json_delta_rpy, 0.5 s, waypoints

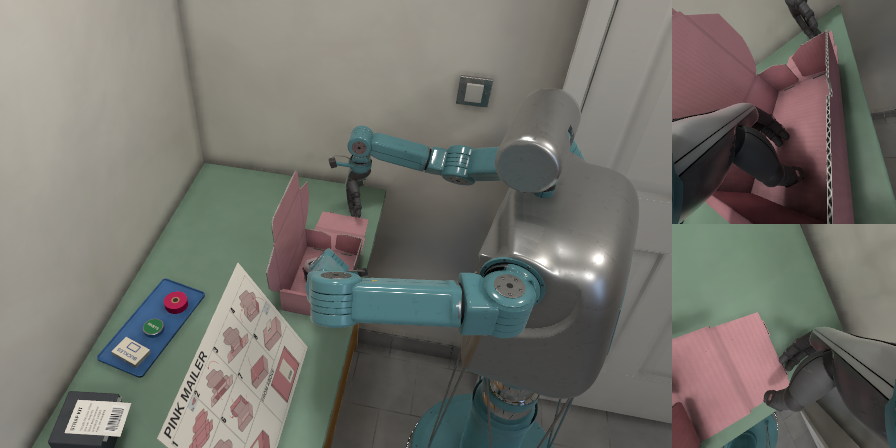R 558 -224 854, -39 53 -75, 44 -61 -66, 46, tips 15 17 124, 21 80 126, 4 77 125. L 525 79 838, 0 0 -100, -77 64 0, 47, tips 14 -16 125, 21 -78 125, 4 -78 125. Base. Camera 19 1036 2085, 32 -66 -68, -90 -44 1

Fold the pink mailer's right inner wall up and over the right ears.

{"right": {"position": {"x": -0.1, "y": 6.8, "z": 19.3}, "rotation": {"roll": 0.7, "pitch": 0.4, "yaw": 0.5}, "grip": 0.33, "thumb": {"thumb_x": 0.6, "thumb_y": -0.3, "thumb_z": 0.2}, "index": {"index_x": 1.7, "index_y": -8.9, "index_z": -0.5}, "middle": {"middle_x": 0.0, "middle_y": 0.2, "middle_z": 0.1}}, "left": {"position": {"x": -1.8, "y": 2.4, "z": -13.3}, "rotation": {"roll": 0.0, "pitch": 0.1, "yaw": 0.4}, "grip": 0.46, "thumb": {"thumb_x": 2.7, "thumb_y": -2.1, "thumb_z": 0.2}, "index": {"index_x": 1.0, "index_y": -1.0, "index_z": 1.0}, "middle": {"middle_x": -0.9, "middle_y": 0.3, "middle_z": 0.3}}}
